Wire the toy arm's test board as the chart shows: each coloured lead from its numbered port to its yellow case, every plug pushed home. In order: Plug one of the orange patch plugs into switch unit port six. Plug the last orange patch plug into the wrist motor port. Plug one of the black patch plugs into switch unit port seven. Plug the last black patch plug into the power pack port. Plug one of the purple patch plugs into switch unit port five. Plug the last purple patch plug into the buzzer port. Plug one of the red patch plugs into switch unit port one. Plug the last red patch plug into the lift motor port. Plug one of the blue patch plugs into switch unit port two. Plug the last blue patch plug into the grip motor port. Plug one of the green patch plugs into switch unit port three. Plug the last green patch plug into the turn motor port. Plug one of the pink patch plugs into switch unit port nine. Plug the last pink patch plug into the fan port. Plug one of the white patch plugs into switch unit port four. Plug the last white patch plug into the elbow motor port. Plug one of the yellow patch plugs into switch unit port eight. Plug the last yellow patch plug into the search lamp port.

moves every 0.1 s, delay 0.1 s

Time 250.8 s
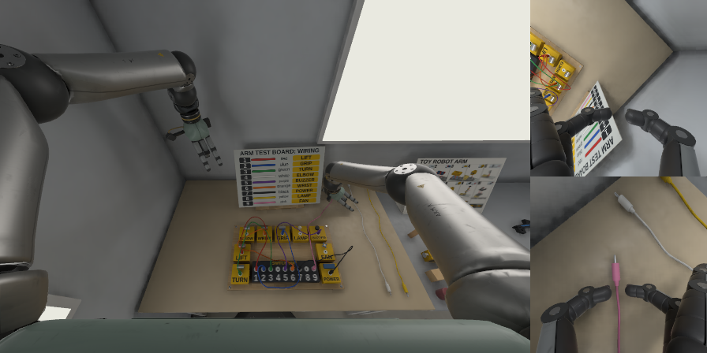C549 R589698384537589528576488436016t500482628i523602630m500516631r477602630e582582312 L438617380501600500443501582016t500518629i523397629m500484631r477397629e411527311 E500549

R500509498
R500504498
Rt500500502
hold
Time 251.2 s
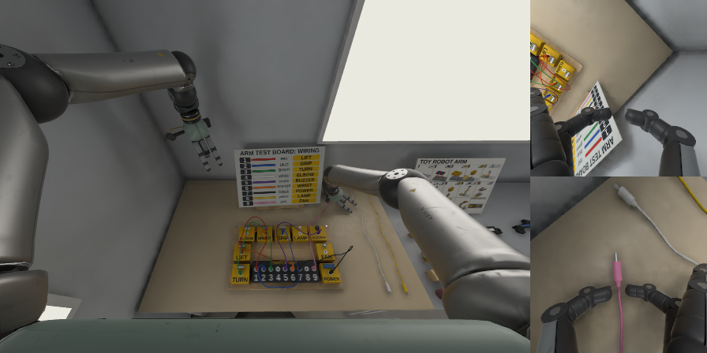C549 R589701384537588529575489435015t500483627i523602630m500516631r477602630e580585312 L438617380501600500443501582016t500518629i523397629m500484631r477397629e411527312 E500549

hold
R500500496t500501502i500501499m500496500r500501499
R500498495t500503502m500495500
Rm500495500
Rt500504501m500495500
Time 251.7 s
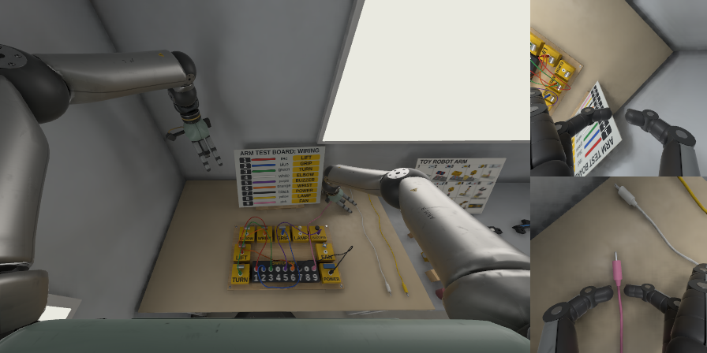C549 R589701384537588528575489435011t500484628i523601630m500513631r477601630e580584311 L438617380501600500443501582016t500518629i523397629m500484631r477397629e411527311 E500549

R501500498t500503500m500495500
Rt500504500m500495500
Rm500495500
R500499498t500504501
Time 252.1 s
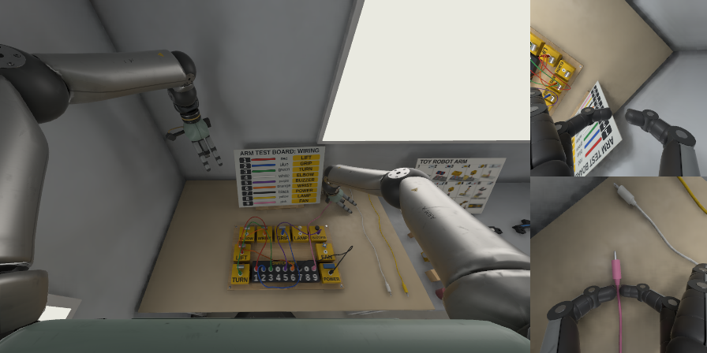C549 R589701384537588528575489435001t500488629i523601630m500508631r477601631e580585311 L438617380501600500443501582016t500518629i523397629m500484631r477397629e411527311 E500549

R500495498m500494499
R500491498t500499500m500494499
R499482497t500503497i500501499m500493495r500501499
R496474494t500509494i500498502m500485490r500498502
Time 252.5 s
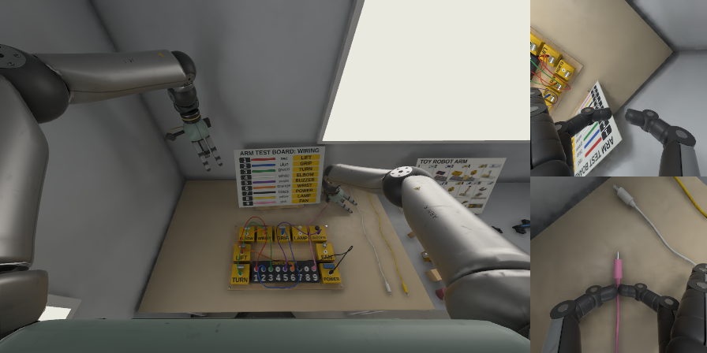C549 R589699383537588528575489435000t500490630i523601630m500506632r477601631e581583311 L438617380501600500443501582016t500518629i523397629m500484631r477397629e411527311 E500549

R493471491i500494505m500487490r500494505
R492472489i500492506m500487491r500492506
R494478491t500510494i500492506m500485489r500492506
R496486494t500512492i500493505m500482487r500493505
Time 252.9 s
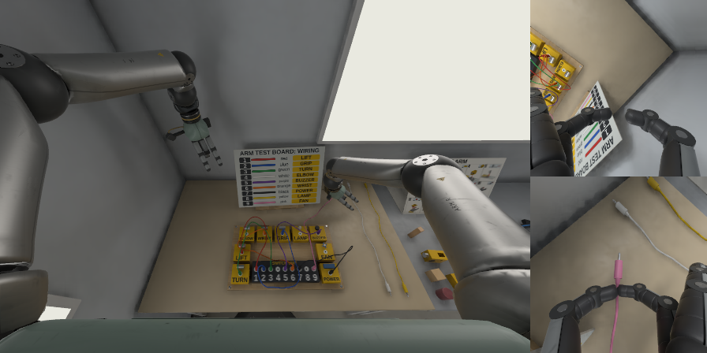C549 R586688380537588529575489435000t500490629i523596635m500505632r477596635e589574312 L438617380501600500443501582016t500518629i523397629m500484631r477397629e410527311 E500549

R498493496i500493504r500493504
R499497498t500509494i500495503m500485490r500495503
Ri500496502m500486490
Ri500495503m500487491r500495503
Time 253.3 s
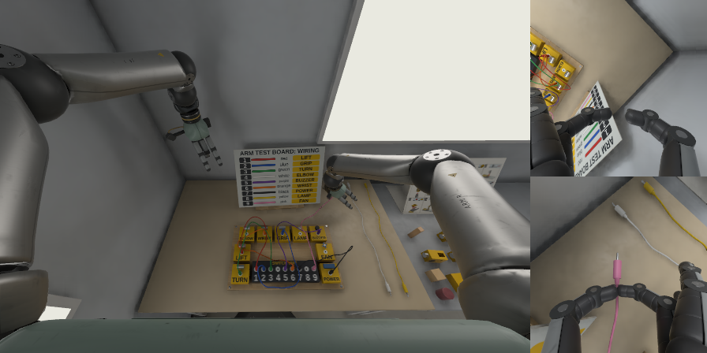C549 R585684379537588528575489435000t500490630i523587641m500505632r477587641e591571312 L438617380501600500443501582016t500518629i523397629m500484631r477397629e411527311 E500549

Ri500495503
Ri500495503
Rr500497501
hold
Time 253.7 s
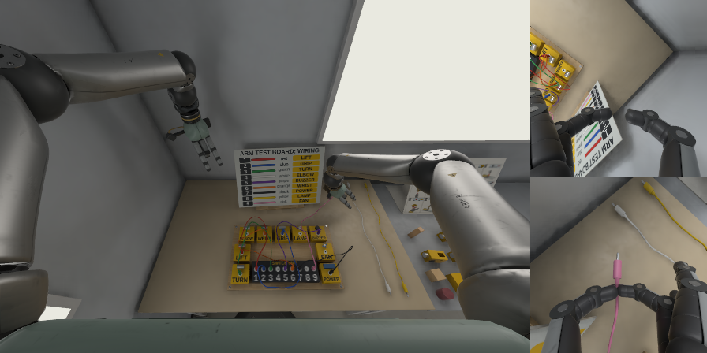C549 R585684379537588528575489435000t500490630i523582644m500505632r477583643e590571312 L438617380501600500443501582016t500518629i523397629m500484631r477397629e411527311 E500549

R500499498r500498501
Rr500497501
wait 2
Ri500511493r500514492
Ri500515491r500515491
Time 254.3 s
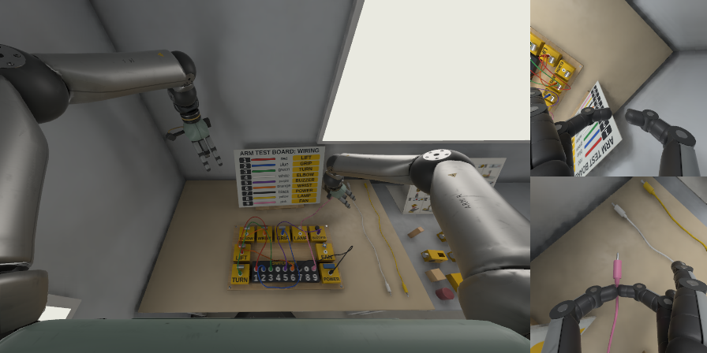C549 R585684379537588528575489435000t500490630i523581644m500505632r477578645e590571312 L438617380501600500443501582016t500518629i523397629m500484631r477397629e411527311 E500549

Ri500515491r500515491
Ri500512491r500514490
Ri500508493
Ri500507494r500508493
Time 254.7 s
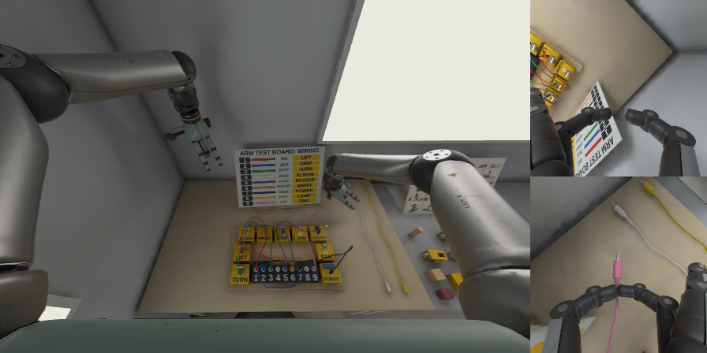C549 R585684379537588528575489435000t500490630i523598633m500505632r477598633e590571312 L438617380501600500443501582016t500518629i523397629m500484631r477397629e411527311 E500549

hold
hold
hold
R505487486501505506500
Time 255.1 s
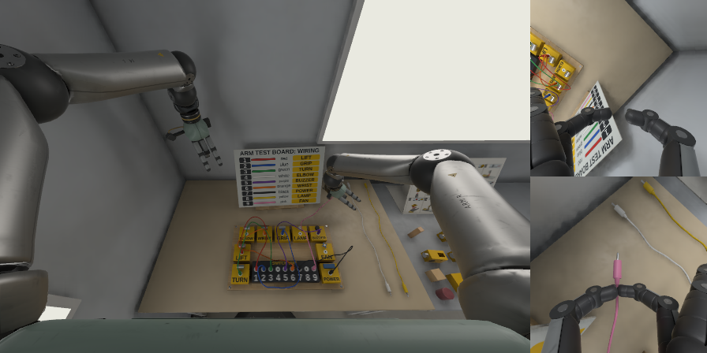C549 R585684379537588528575489435000t500490630i523604628m500505632r477603628e590571312 L438617380501600500443501582016t500518629i523397629m500484631r477397629e411527311 E500549

R511474473502510512500
R517464464503515516500
R517461458503518520500
R513462453503520521500
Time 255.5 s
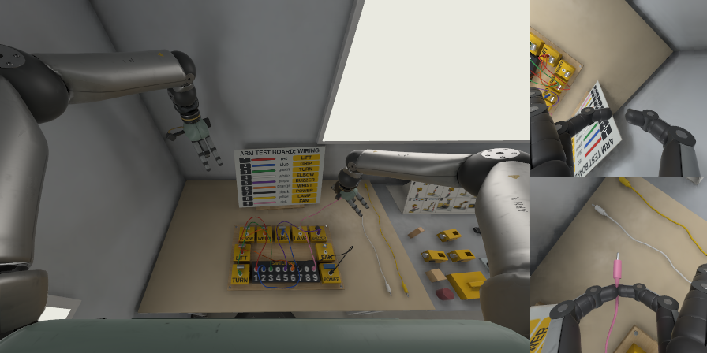C549 R590673367525593526564504423000t500490629i523603628m500505632r477603628e607564303 L438617380501600500443501582016t500518629i523397629m500484631r477397629e410527311 E500549

R505467451501520521500
R496474449499521521500
R488479446498521521500
R479486445497521521500
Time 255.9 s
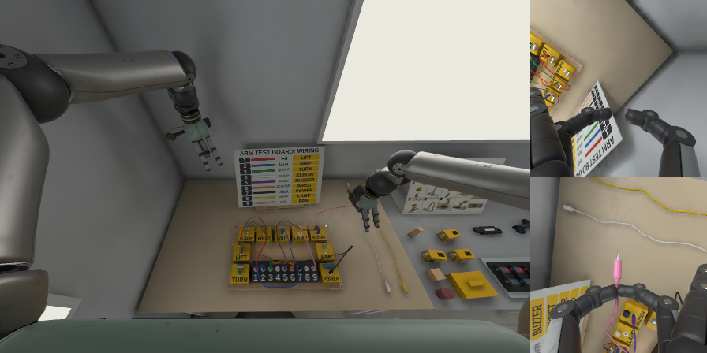C549 R590661347503597524534521408000t500490629i523603628m500505632r477603628e629558281 L437617380501600500443501582016t500518629i523397629m500484631r477397629e410527312 E500549

R472491447496521521500t500508495
R464496453494521521500
R457499459493521521500e506501482
R452504468492520520500
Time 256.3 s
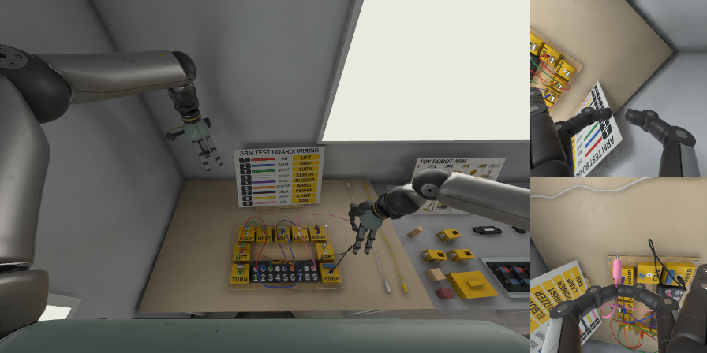C549 R577658326481596520498520402000t500490629i523603628m500505632r477603628e638558263 L437617380501600500443501582016t500518629i523397629m500484631r477397629e410527312 E500549

R450510475491519519500
R455524479491517517500
R464535484493513514500
R480540490496507508500
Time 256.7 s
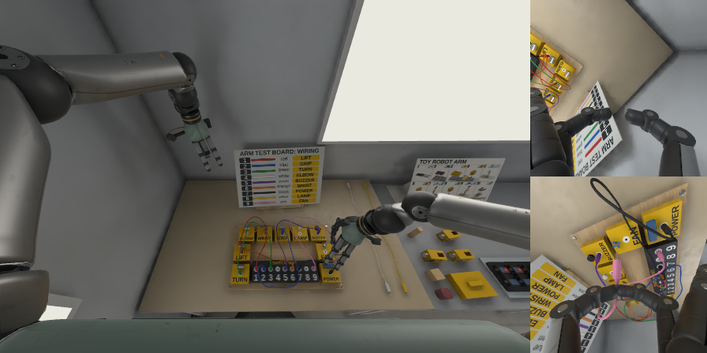C549 R558665316461591516468503405000t500490629i523603628m500505632r477603628e638562263 L438618380501600500443501582016t500518629i523397629m500484631r477397629e411527312 E500549

R493537496499503503500
R500523498500501501500
hold
hold
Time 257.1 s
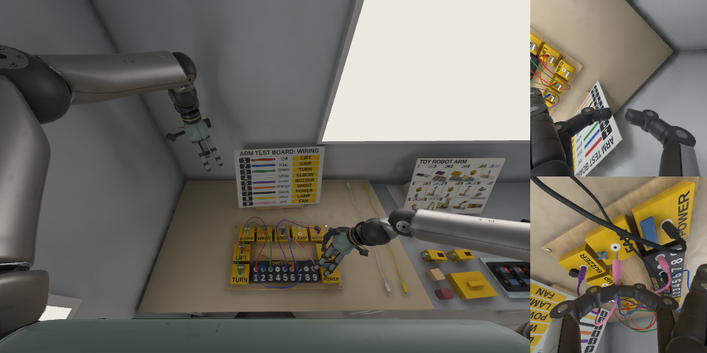C549 R555678314457589515464499407000t500490629i523603628m500505632r477603628e635569267 L438618380501600500443501582016t500518629i523397629m500484631r477397629e410527312 E500549

R499499499
hold
hold
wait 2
R503500499501501502500
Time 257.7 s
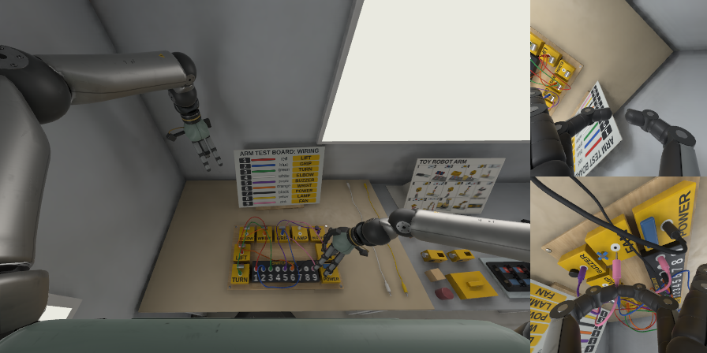C549 R555678314457589516464499407000t500490629i523603628m500505632r477603628e635569267 L438618380501600500443501582016t500518629i523397629m500484631r477397629e411527312 E500549

R505500499501501504500
R505502498501501504500
R501504499
R497505500
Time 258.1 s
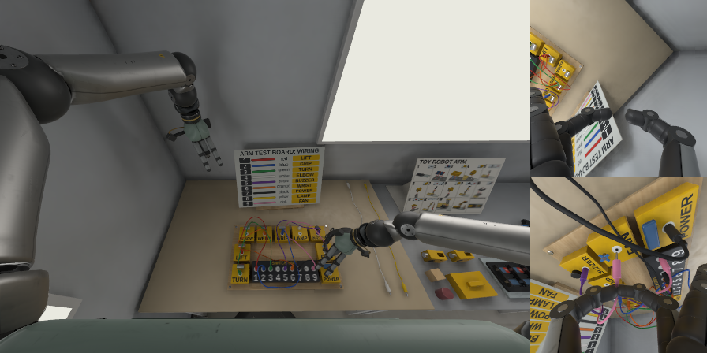C549 R556679314454587517463499407000t500490629i523603628m500505632r477603628e636569264 L438618380501600500443501582016t500518629i523397629m500484631r477397629e411527312 E500549

R495505501
R494506501
R494505501
R497503500
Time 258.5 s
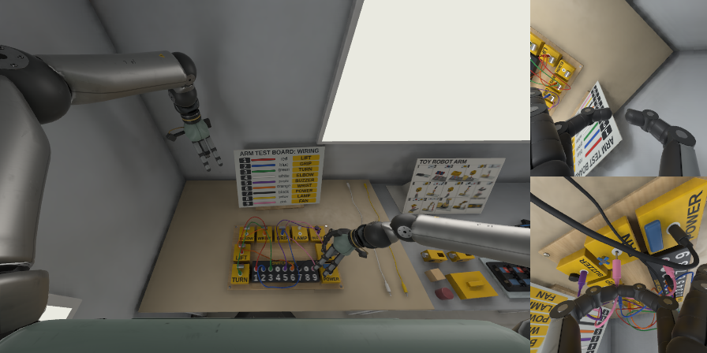C549 R555681315454587517463499407000t500490629i523603628m500505632r477603628e635571266 L438618380501600500443501582016t500518629i523397629m500484631r477397629e411527312 E500549

R502500498
R505498496
R507497495
R508498495
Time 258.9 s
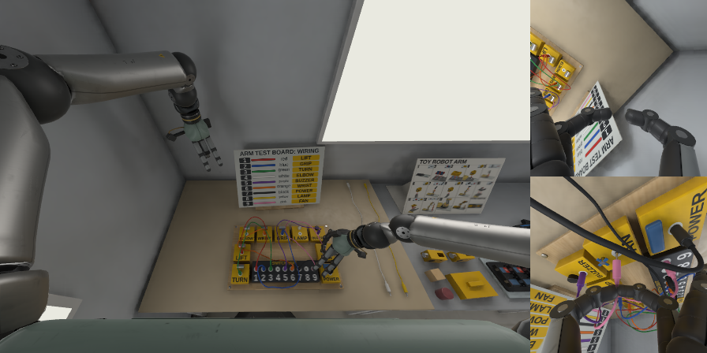C549 R555682315453587518463499407000t500490629i523603628m500505632r477603628e635571266 L438618380501600500443501582016t500518629i523397629m500484631r477397629e411527312 E500549

R507498495501500501500
R505499496
hold
hold
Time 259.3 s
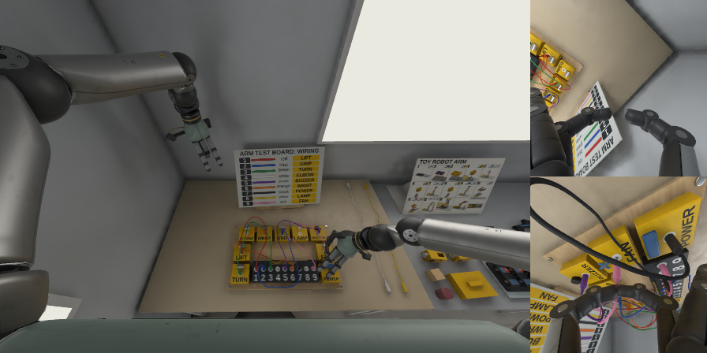C549 R558681313453586518463499407000t500490629i523603628m500505632r477603628e637570263 L438618380501600500443501582016t500518629i523397629m500484631r477397629e411527312 E500549

R499500499
hold
hold
R503500496501500502500
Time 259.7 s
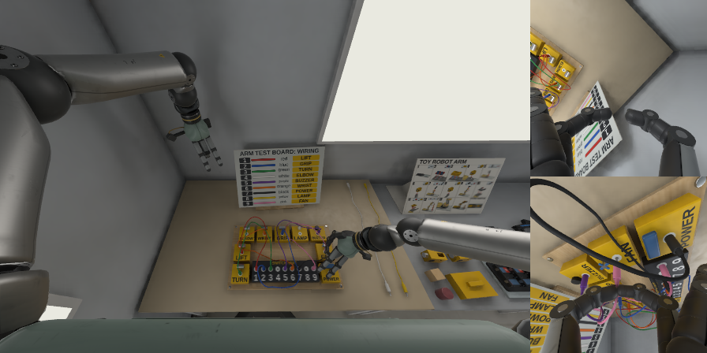C549 R558681313453586518463499407000t500490629i523603628m500505632r477603628e637570262 L438618380501600500443501582016t500518629i523397629m500484631r477397629e411527312 E500549

R506501494502500503500
R507504494
R504508495
R501509497
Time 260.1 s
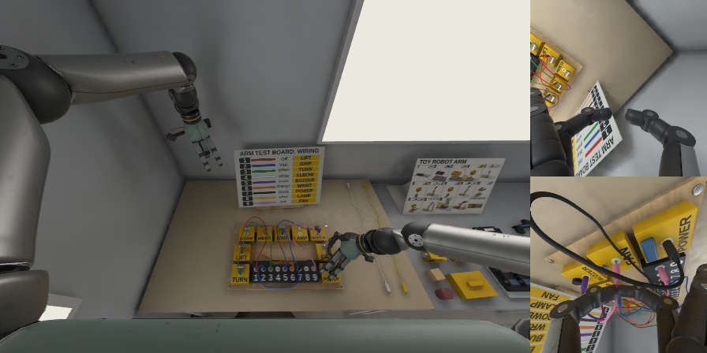C549 R560682312450584520463500407000t500490629i523603628m500505632r477603628e638569260 L438618380501600500443501582016t500518629i523397629m500484631r477397629e411527312 E500549

R499509498
R500510498e497503508
R500509498t500508496
R500509498
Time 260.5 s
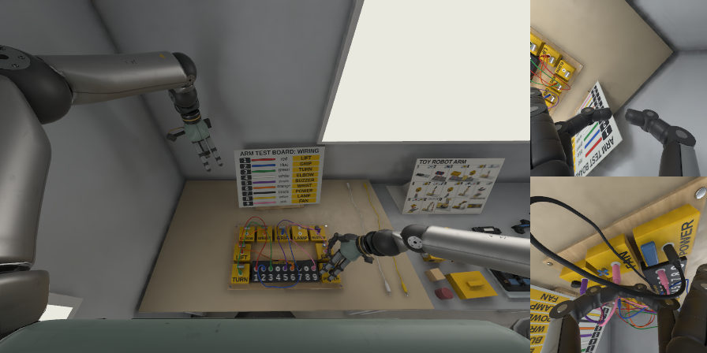C549 R560683312450584520463500407000t500491628i523603628m500505630r477603628e638570261 L438618380501600500443501582016t500518629i523397629m500484631r477397629e411528313 E500549

R499508498499500500500
hold
hold
hold
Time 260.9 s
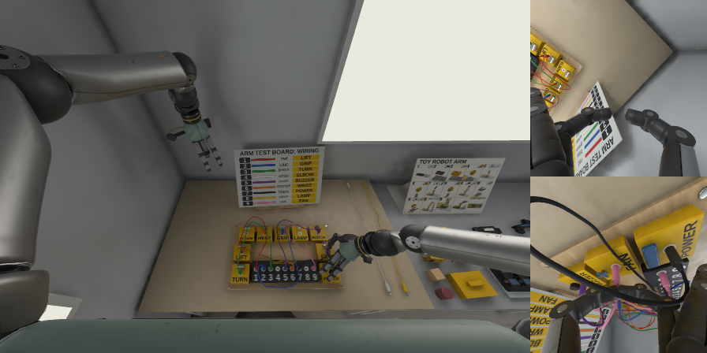C549 R560684312450584520463500407000t500491628i523603628m500506631r477603628e637570262 L438618380501600500443501582016t500518629i523397629m500484631r477397629e411527312 E500549

hold
hold
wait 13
R500502499t500498501i500499501m500505500r500499501
R499500499t500493501m500509500
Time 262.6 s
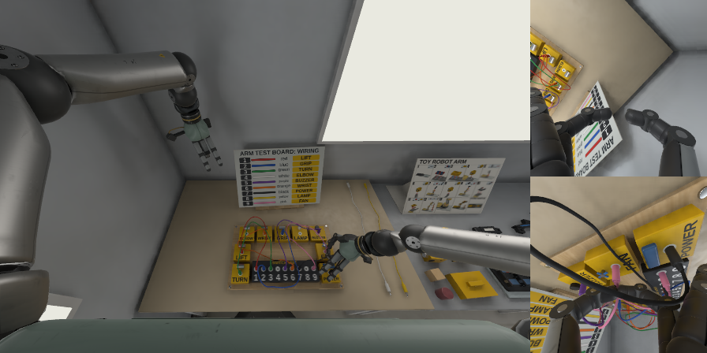C549 R560684312450584520463500407000t500491628i523603628m500506631r477603628e637570262 L438618380501600500443501582016t500518629i523397629m500484631r477397629e411527312 E500549

R499499499t500489501m500514499
R499498499t500489502m500510500
R499497499t500494500m500504500
R501493500t500499500m500500501
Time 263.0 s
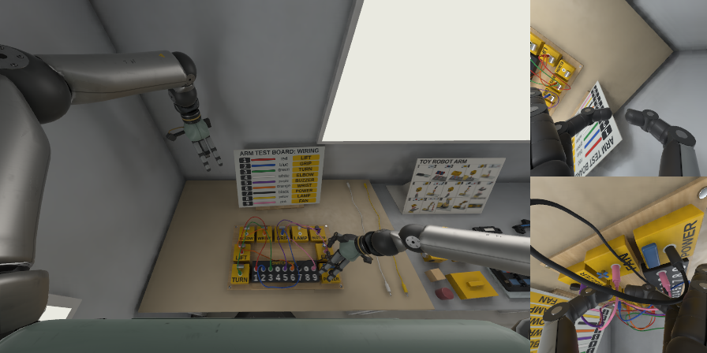C549 R560684312450584519463499407016t500483629i523603629m500517630r477603629e637570261 L438618380501600500443501582016t500518629i523397629m500484631r477397629e411527312 E500549

R510482506497499500500m500498500
R521470514494498500500t500502500
R529461523491498500500m500499500
R532456527489500500500
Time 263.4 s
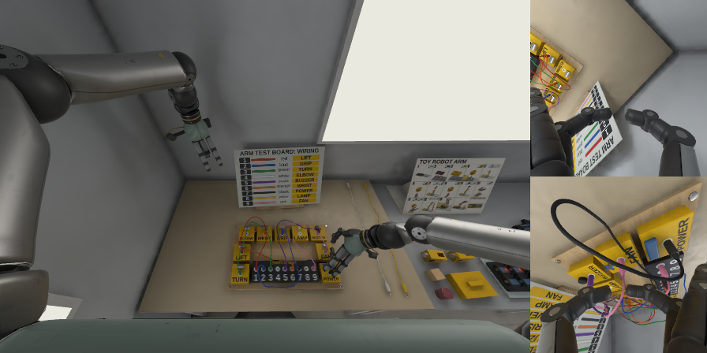C549 R564677315450585515464496407017t500481629i523603629m500516630r477602629e638566260 L438618380501600500443501582016t500518629i523397629m500484631r477397629e411527312 E500549

R530455517485508499500
R528458501482516498500
R530473484480522497500
R534489472478525496500
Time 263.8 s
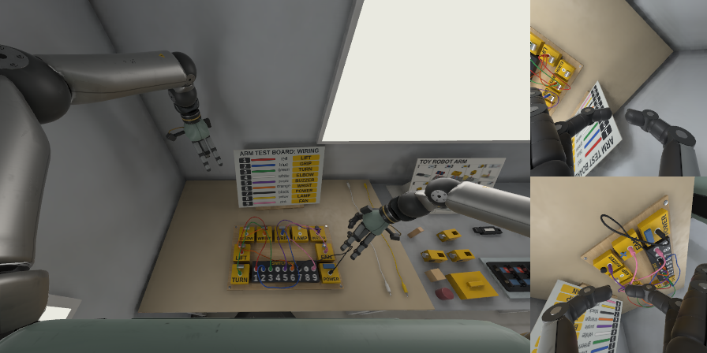C549 R577659321451587503454477414016t500482629i523602629m500516631r477602629e640560257 L438618380501600499443501582016t500518629i523397629m500484631r477397629e411527312 E500549

R536500466477526496500
R536503466478526495500
R535504466478526494500
R534505466479525493500
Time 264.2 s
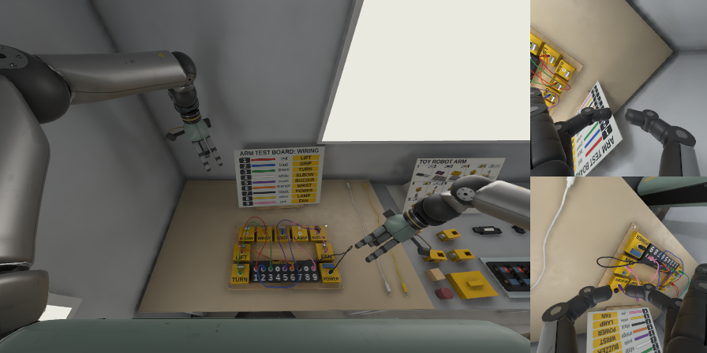C549 R593657308456589492425458449016t500483629i523602629m500516631r477602629e642558249 L437617380501600500443501582016t500518629i523397629m500484631r477397629e410527312 E500549

R534508467480525491500
R533512468480526490500
R528523471480526490500
R522534478480526489500
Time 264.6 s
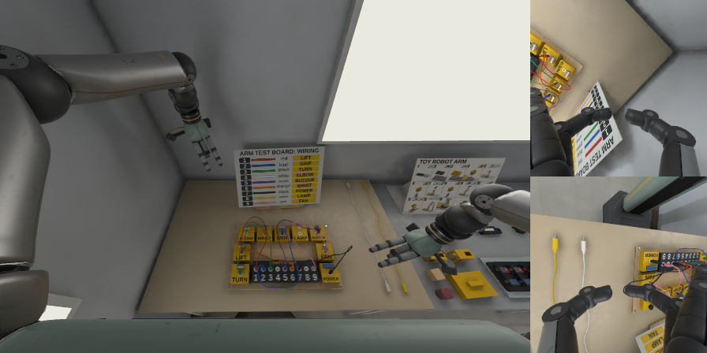C549 R608661294461590481409460495016t500483629i523602629m500516631r477602629e642558244 L437618380501600500443501582016t500518629i523397629m500484631r477397629e410527312 E500549

R513544487481526488500e493511533
R505549495483524488500
R501547499488517491500
R499542498493510494500
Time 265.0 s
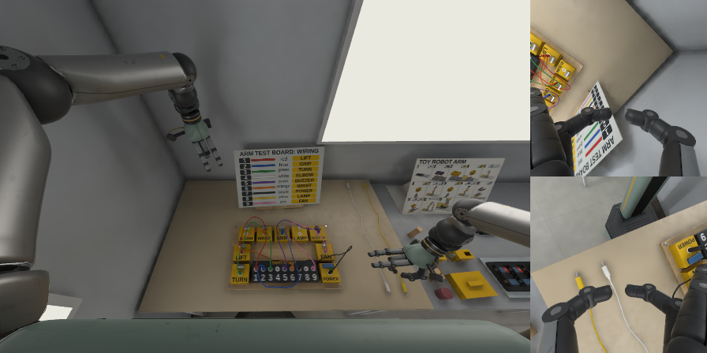C549 R615680288466589469411479540016t500483629i523602629m500516631r477602629e639563256 L437618380501600500443501582016t500518629i523397629m500484631r477397629e410528312 E500549

R499525498
R499507498500501499500
R499499499
hold
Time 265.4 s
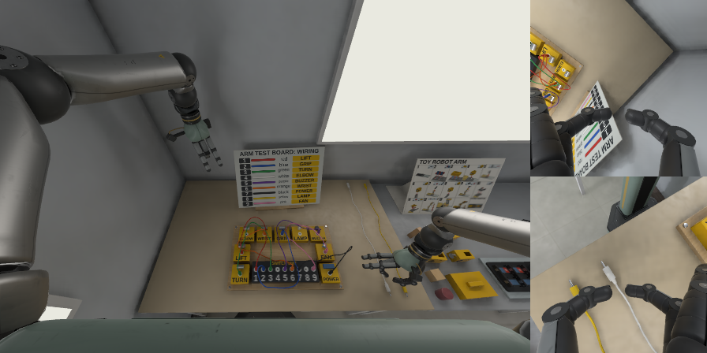C549 R615692287467588466414487549016t500483629i523602629m500516631r477602629e636569263 L437618380501600500443501582016t500518629i523397629m500484631r477397629e410527312 E500549

hold
hold
hold
hold
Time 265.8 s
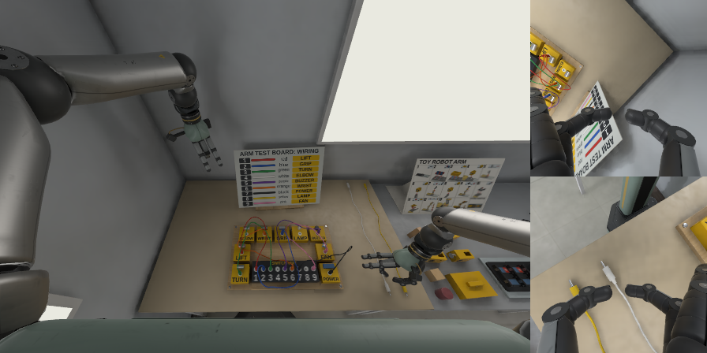C549 R615692288468588466414487549016t500483629i523602629m500516631r477602629e636569263 L437618380501600500443501582016t500518629i523397629m500484631r477397629e410528312 E500549

R499498499
hold
hold
R499499500
hold
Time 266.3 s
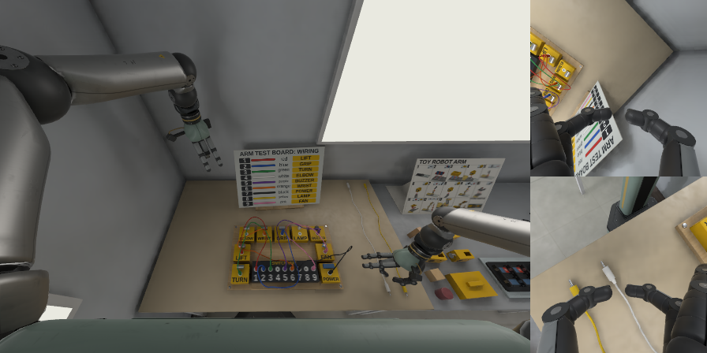C549 R615691288468588467414487549016t500483629i523602629m500516631r477602629e636569263 L437618380501600500443501582016t500518629i523397629m500484631r477397629e410527312 E500549

R499501499
R499509499500501499500
R498517499500502498500
R498519500
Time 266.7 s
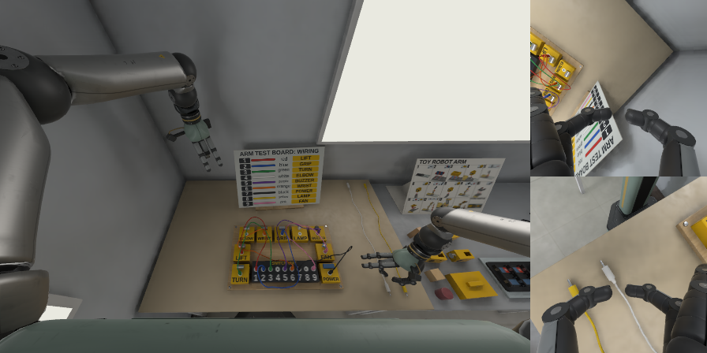C549 R615693288468589467414487549016t500483629i523602629m500516631r477602629e636570264 L437618380501600500443501582016t500518629i523397629m500484631r477397629e410528312 E500549

R499517500500501499500
R500513500
R500509499
R499504499
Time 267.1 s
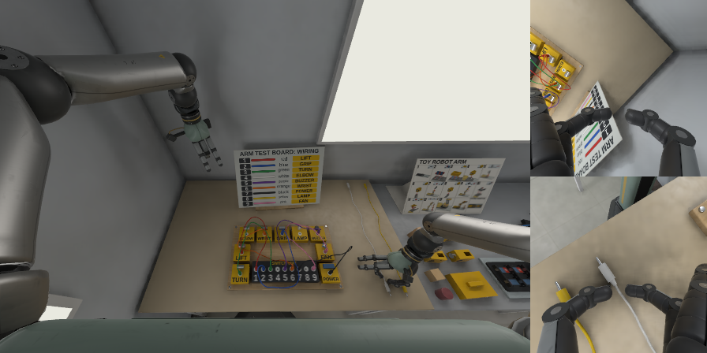C549 R615701288468589467415489551016t500483629i523602629m500516631r477602629e633575267 L437618380501600500443501582016t500518629i523397629m500484631r477397629e410528312 E500549

hold
Rt500498502
hold
Rt500498503
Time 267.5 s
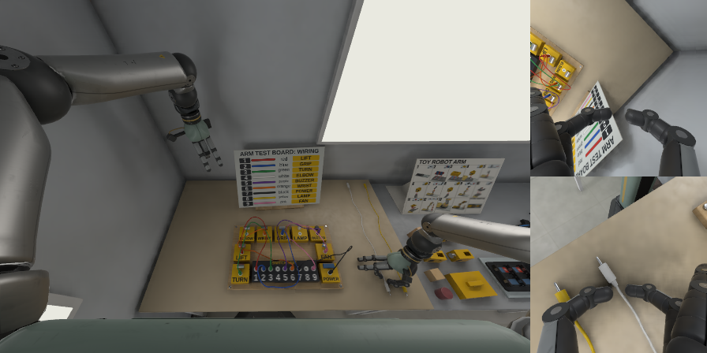C549 R615702288469589467415489551014t500484627i523602629m500516631r477602629e633576268 L438618380501600500443501582016t500518629i523397629m500484631r477397629e411528312 E500549

Rt500497504
Rt500499503m500498500
R498500500t500503502m500495500
R498498500
R498499500500500501500t500504501m500495500
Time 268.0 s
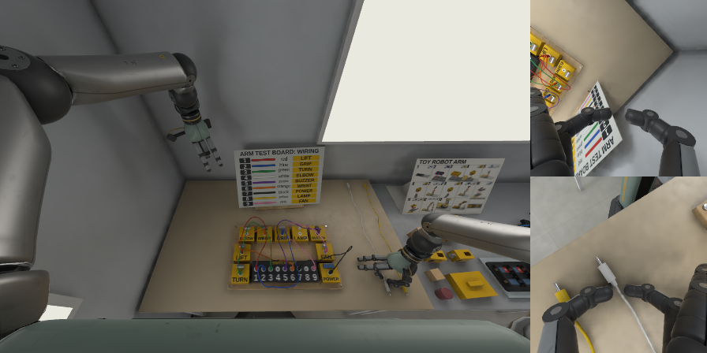C549 R615701288469589467415489551011t500484628i523602629m500513631r477602629e633575268 L438618380501600500443501582016t500518629i523397629m500484631r477397629e411528312 E500549

Rt500504501m500495500
R498500499m500495500
Rt500503500m500495500
Rt500503500m500495500
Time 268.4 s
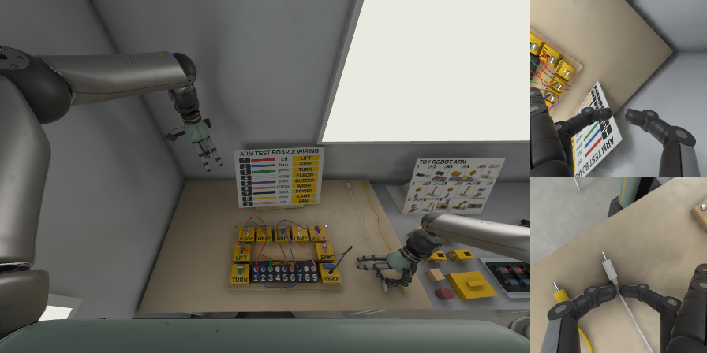C549 R614701288468589467415489551001t500489629i523602629m500508631r477602629e633575268 L437618380501600500443501582016t500518629i523397629m500484631r477397629e410528312 E500549

R499499499t500504500m500495500
R499495499m500494499
R499491500t500499500m500498499
R499482502t500506496i500499501m500489493r500499501
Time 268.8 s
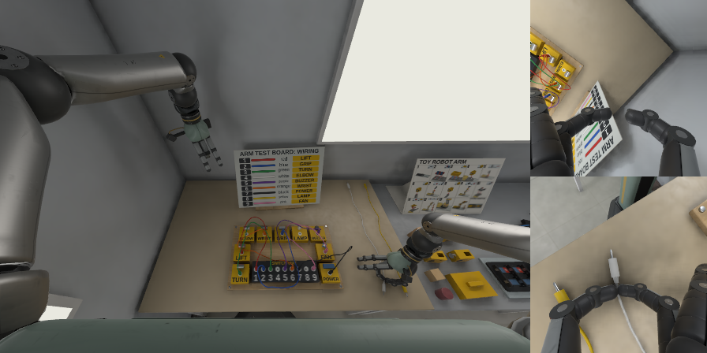C549 R614700288468589467415489551000t500490630i523602629m500506632r477602629e633575267 L437618380501600500443501582016t500518629i523397629m500484631r477397629e410527312 E500549

R499474505t500510493i500495504m500483488r500496503
R499471509t500509495i500492506m500486491r500494505
R499473511i500493505r500494505
R499478510i500494505r500494505e500489504
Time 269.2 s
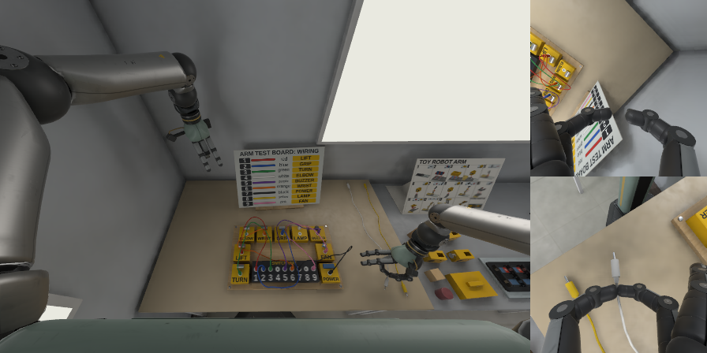C549 R614690291468589467415489551000t500490629i523596634m500505632r477598632e636570265 L437618380501600500443501582016t500518629i523397629m500484631r477397629e410527312 E500549

R499486506i500493504r500493505e499492505
R499492503i500493504r500493504e499498504
Ri500493504r500493504
Ri500493504r500493504
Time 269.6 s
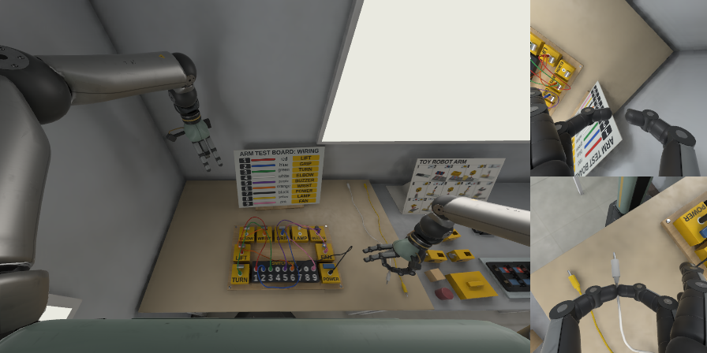C549 R614685294468589467415489551000t500490630i523588640m500505632r477590638e636567265 L437618380501600500443501582016t500518629i523397629m500484631r477397629e410527312 E500549

Ri500493504
Ri500508495r500505497
Ri500515490r500513491
hold
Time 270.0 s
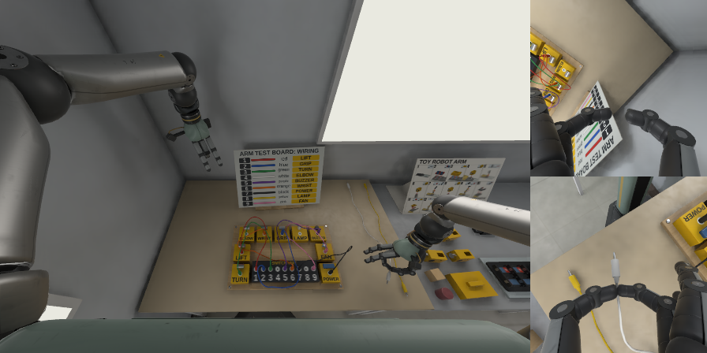C549 R614685294468589467415489551000t500490630i523587640m500505632r477588639e636567265 L437618380501600500443501582016t500518629i523397629m500484631r477397629e410527312 E500549

Ri500513490r500509493
Rr500506496
hold
Rr500503498
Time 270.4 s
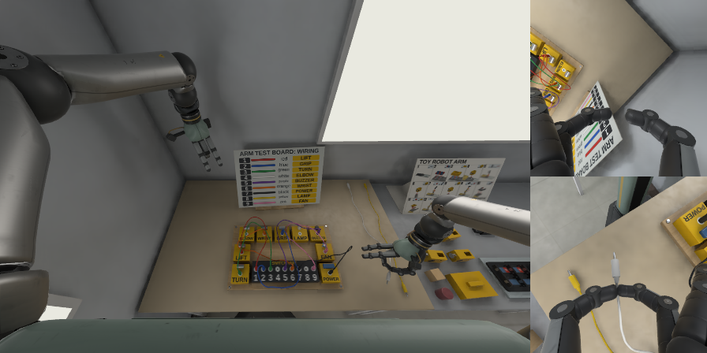C549 R614685294468589467415489551000t500490630i523603629m500505632r477601630e636567265 L437618380501600500443501582016t500518629i523397629m500484631r477397629e410527312 E500549

Rr500502498
hold
Rr500501499
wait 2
R501481499507496501500
R504463499514492503500
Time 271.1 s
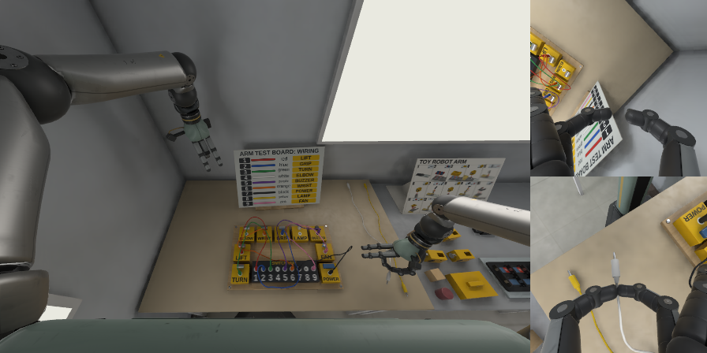C549 R614684294468589467414488550000t500490630i523603628m500505632r477604628e636567265 L437618380501600500443501582016t500518629i523397629m500484631r477397629e410527312 E500549

R507450499520488503500
R507444499524485503500
R506443504526484502500
R505443510526484501500
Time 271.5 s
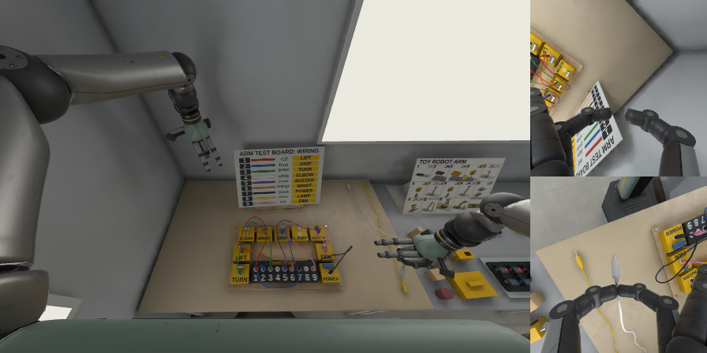C549 R617663295469594491408472527000t500490630i523603628m500505632r477604628e643557241 L437618380501600500443501582016t500518629i523397629m500484631r477397629e410527312 E500549

R503445517526483499500e496497452
R501447522525483498500
R500449526525484497500
R499451529526484495500
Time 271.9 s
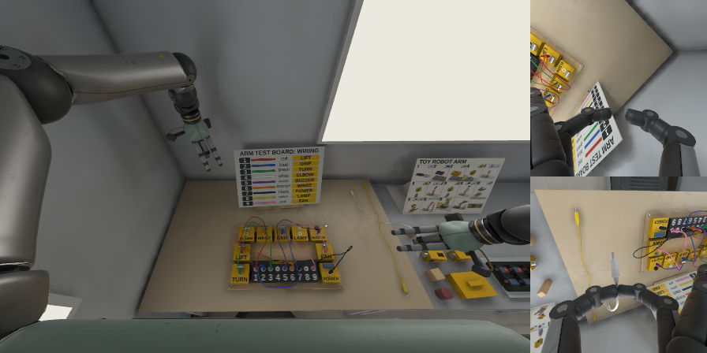C549 R619639304470593520405471491000t500490630i523603628m500505632r477604628e642555219 L437618380501600500443501582016t500518629i523397629m500484631r477397629e411528312 E500549

R499452530526485494500
R499453529525486493500e495506485
R499458526521488493500e497508492
R496468521515492494500e500503499
